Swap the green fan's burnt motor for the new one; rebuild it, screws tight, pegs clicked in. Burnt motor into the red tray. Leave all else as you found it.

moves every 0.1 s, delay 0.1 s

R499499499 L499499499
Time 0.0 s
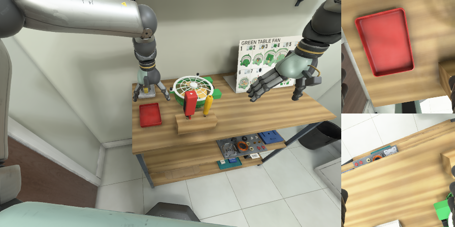C549 R593572335500600500401500511126t500425645i523574647m500574647r477574647e616491265 L481596362501600500599499490126t500576645i523426647m500426647r477426647e427504312 E506549

Li500498499r500498499
Li500490495r500490495
Li500486493r500486493
Li500480489r500480489
Li500485491r500485491
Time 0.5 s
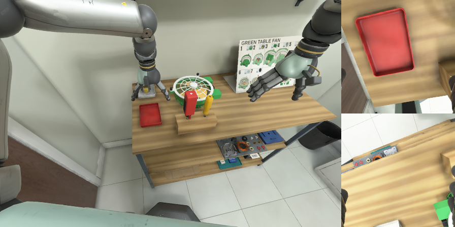C549 R593572335500600499401500511126t500425645i523574647m500574647r477574647e616491265 L481596362501600500599499490126t500576645i523412640m500426647r477412640e427504312 E506549

Li500487491r500487491
Li500491493r500491493
hold
hold
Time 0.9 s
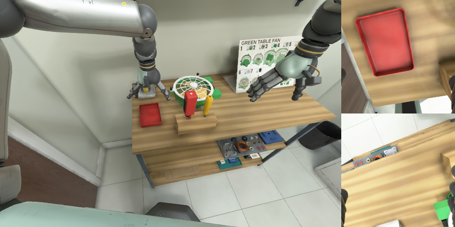C549 R593572335500600499401500511126t500425645i523574647m500574647r477574647e616491265 L481596362501600500599499490126t500576645i523399630m500426647r477399630e427504312 E506549

Ri500503499r500503499
Ri500511495r500511495
Ri500517491r500517491
Ri500521487r500521487
Ri500516489r500516489
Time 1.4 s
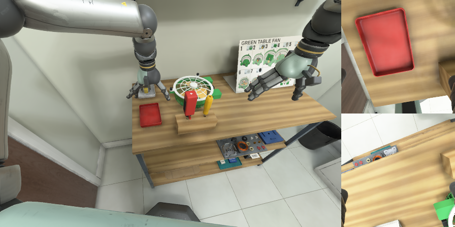C549 R593572335500600499401500511126t500425645i523590639m500574647r477590639e616491265 L481596362501600500599499490126t500576645i523399630m500426647r477399630e427504312 E506549

Ri500511492r500511492
Ri500507495r500507495
Ri500505496r500505496
hold
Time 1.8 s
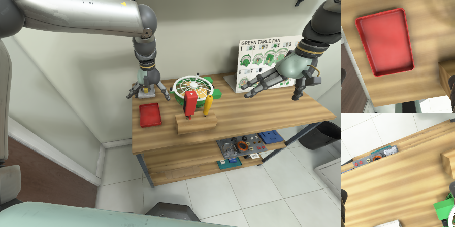C549 R593572335500600499401500511126t500424645i523602629m500574647r477602629e616491265 L481596362501600500599499490126t500576645i523399630m500426647r477399630e427504312 E506549

R499501496500496500500t500504500m500496500 L497499496500496500500t500496500m500504500
R498504492500489500500t500507500m500493500 L493499492500490500500t500493500m500507500
R498508486500481500500t500510500m500491500 L486499487501480500500t500490500m500510500
R497511481501472500500t500511500m500490500 L479500481501471500500t500490500m500510500
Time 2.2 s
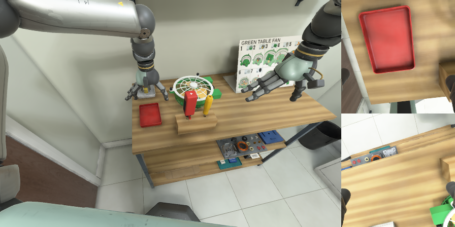C549 R593574332500600499400500495118t500431645i523600632m500566647r477600632e617492263 L478596359500600500600500506117t500569645i523399630m500434647r477399630e422505311 E506549

R496514477501466500500t500509500m500490500 L473500476500463500500t500491500m500510500e468502490
R495516476500463500500t500508499m500489499e509503488 L471499473500459500500t500492500m500510500e469497486
R496517475500461500500t500506499m500489499 L470499472500457500500t500494500m500511500e467500485
R496517475500461500500t500506500m500489500e515513491 L470500472500457500500t500494499m500511499e467503484
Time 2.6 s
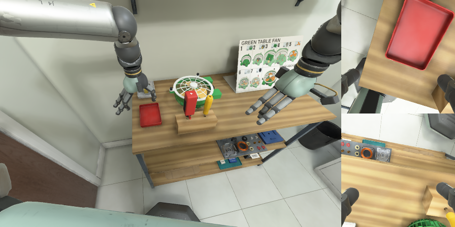C549 R592580324500600500413500450097t500440645i523600632m500555647r477600632e622494258 L468596350500600501584499554098t500560646i523399630m500445647r477399630e412504307 E506549

R496515477500465500500t500507500m500490500e516516494 L471500473500457500500t500494499m500511500e471499481
R497513481500470500500t500508500m500489500 L471500473499457500500t500493499m500511500e472499480
R498509485500477500500t500509500m500489500 L471499473499457500500t500492499m500511500
R498506489500485500500t500509500m500488500 L470500472500457500500t500491500m500512500e470508480
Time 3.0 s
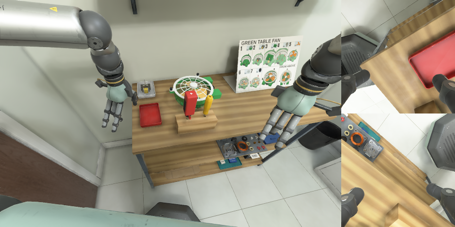C549 R590587315500600500451500413074t500449645i523600632m500540646r477600632e628499253 L454596337500600500528500596075t500552645i523399630m500460647r477399630e394506296 E506549

R499503495500492500500t500509500m500488500 L474499476500462500500t500491500m500512500e477501479
Rt500509500m500488500 L480499481499470500500t500491500m500512500e484499483
R500500499t500508500m500490500 L486499486499478500500t500491500m500510500e489501488
Rt500509500m500495500 L491500491500486500500t500491500m500505500
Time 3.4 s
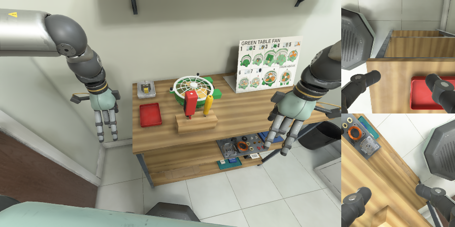C549 R590588314500600500457500410051t500458645i523600632m500527647r477600632e629500253 L445596329501600500481500598051t500542645i523399630m500473647r477399630e385507288 E506549

Rt500510500m500496500 L495500495500493501500t500490500m500504500
Rt500511499m500498500 Lt500489500
Rt500512499 L500499498500500500500t500488500
Rt500506499i500502498m500490498r500502498 Lt500495499i500499499m500509497r500499499
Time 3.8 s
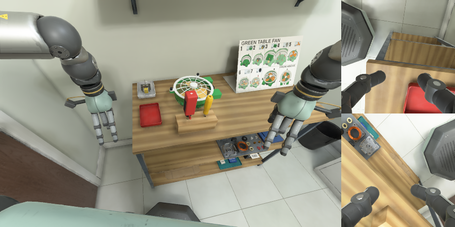C549 R590588314500600500457500410036t500470645i523600632m500523646r477600632e629500252 L443596327500600500475500597036t500531645i523399630m500477647r477399630e384507287 E506549

Rt500519494i500499500m500469487r500499500 L500499499t500481494i500502501m500530487r500502501
Rt500501500i500503497m500502500r500503497 Lt500498500i500499499m500498500r500499499
R500499499t500503500m500504501 Lt500497500m500497502
R500499498t500496503i500503498m500517506r500503498 L500499499t500504502i500497498m500483506r500497498
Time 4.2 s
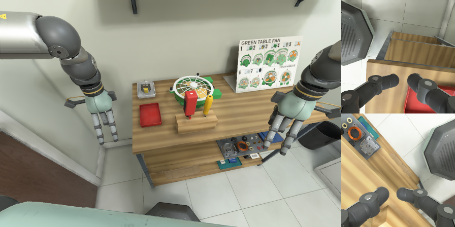C549 R590588314500600500457500410019t500477643i523598633m500514644r477598633e629500252 L443596327500600500475500597019t500523643i523401632m500486644r477401632e384507287 E506549

Ri500502498r500502498 Li500496496r500496496
Rt500498501i500504496r500504496 Li500498498r500498498
R500499499 Lt500501501
Lm500499500
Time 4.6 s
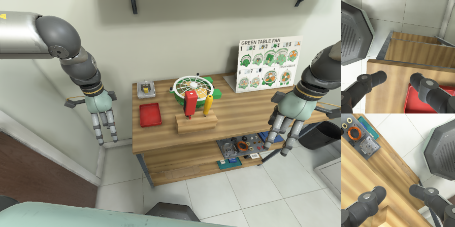C549 R590588313500600500457500410029t500475645i523601631m500522647r477601631e629500252 L443596327500600500475500597029t500524644i523398630m500477646r477398630e384507287 E506549

R500498499i500501499m500501500r500501499 L500498499
R500495499e499495502 L500495499e501496501
R500489499e499488502 L499489499e501490502
R500482499e499482502 L499483499e501483502
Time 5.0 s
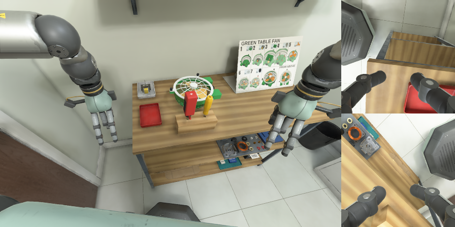C549 R590588313500600500457500410030t500475645i523602629m500523647r477602629e629499252 L443596327500600500475500597030t500525645i523398629m500477646r477398629e383507287 E506549

R499477499e499478502 L500477498e501478501
R499473499e498476501 L500472498e502476500
R500473499e498477501 L500473499e502477500
R500477498e499479501 L500477499e502479501
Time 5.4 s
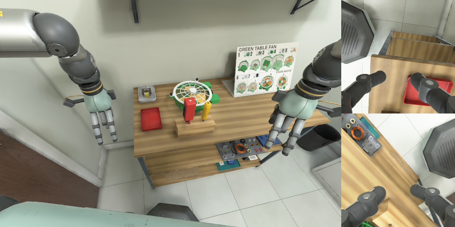C549 R590586313500600500457500410030t500475645i523602629m500523647r477602629e629499252 L443594327500600500475500597030t500525645i523398629m500477646r477398629e384506286 E506549

R500479499e499479502 L500479499e501479502
R500479499e499479502 L500479499e501479502
R500479499e499479502 L499479499e501480502
R500478498e499479502 L499478499e501479501
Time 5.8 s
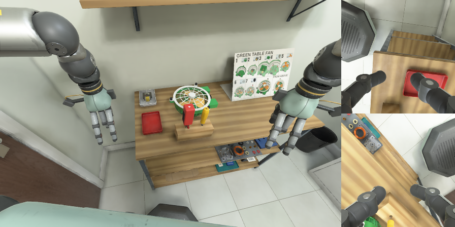C549 R590586313500600500457500410030t500475645i523602629m500523647r477602629e629500252 L443594327500600500475500597030t500525645i523398629m500477646r477398629e384507286 E506549

R500479498e499479502 L500479499e501479502
R499479499e499479502 L500479499e502479502
R499479499e499479502 L500479499e502479502
R500479499e499479502 L500480499e501479502
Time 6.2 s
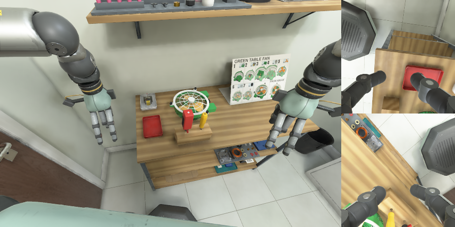C549 R590586313500600500457500410030t500475645i523602629m500523647r477602629e629499252 L443594327500600500475500597030t500525645i523398629m500477646r477398629e384506286 E506549

R500483499e500480503 L500484499e501480503
R500490499e500487504 L499490499e501487503
hold
L500499499
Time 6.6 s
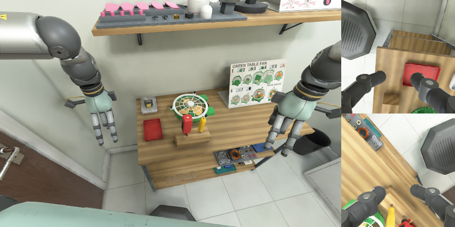C549 R590588313500600500457500410030t500475645i523602629m500523647r477602629e629500252 L443597327500600500475500597030t500525645i523398629m500477646r477398629e383507287 E506549

hold
hold
hold
B500498501
B502493502
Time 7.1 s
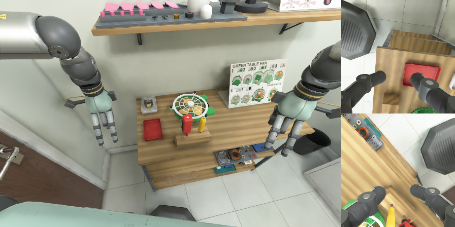C549 R590588313500600500457500410030t500475645i523602629m500523647r477602629e629500252 L443596327500600500475500597030t500525645i523398629m500477646r477398629e383507287 E506549

B504485505
B506477508
B508469511
B510461513
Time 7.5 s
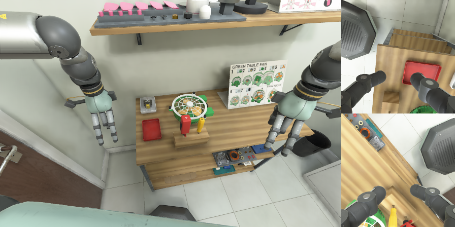C549 R591588313500600500457500410030t500475645i523602629m500523647r477602629e632500253 L444596328501600500475500597030t500525645i523398629m500477646r477398629e387507287 E506549

B512454515
B514448517
B516443519
B516439521
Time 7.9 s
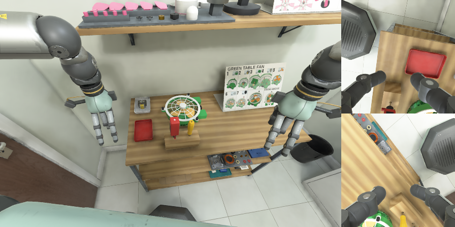C549 R590588313500600500457500410030t500475645i523602629m500523647r477602629e630500252 L444596328500600500475500597030t500525645i523398629m500477646r477398629e384507287 E506549

B517437521
B518435522
L500499498 B518433523
B518433523
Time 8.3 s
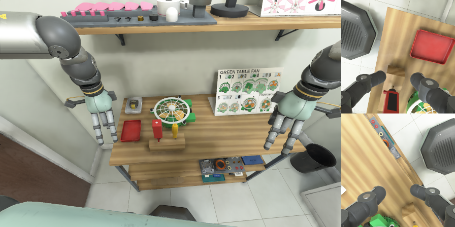C549 R590588313500600500457500410030t500475645i523602629m500523647r477602629e633500254 L443596328500600500475500597030t500525645i523398629m500477646r477398629e387507286 E506549

B518433522
B518434522
B517437521
B516441520
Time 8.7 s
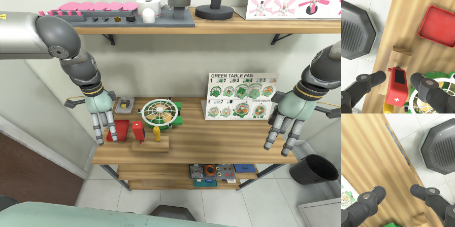C549 R590588313500600500457500410030t500475645i523602629m500523647r477602629e632500254 L443596327500600500475500597030t500525645i523398629m500477646r477398629e386507286 E506549

B514446519
B513452517
B511458514
B510463512
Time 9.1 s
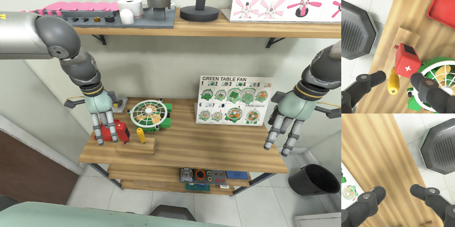C549 R590588313499600500457500410030t500475645i523602629m500523647r477602629e630500253 L443596327500600500475500597030t500525645i523398629m500477646r477398629e384507286 E506549

B507471510
B505479507
B503487504
hold
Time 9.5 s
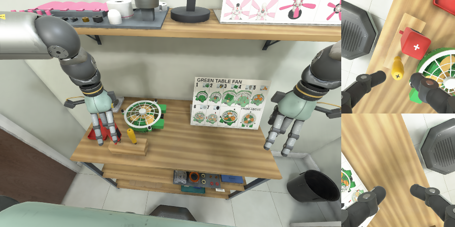C549 R590588313499600500457499410030t500475645i523602629m500523647r477602629e629500252 L443596327500600500475500597030t500525645i523398629m500477646r477398629e383507286 E506549

hold
B500500500
E494501
E482504
